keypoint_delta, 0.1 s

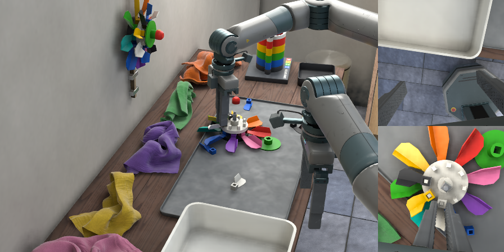R 103 981 1705, 0 100 0, 35 0 -94, 15. L 258 820 1074, 0 100 0, 3 0 100, 128. Camera 1048, 0 51 86, 100 0 0

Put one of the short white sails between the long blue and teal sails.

R500501500505500485495500514 L500500500500500500500500500
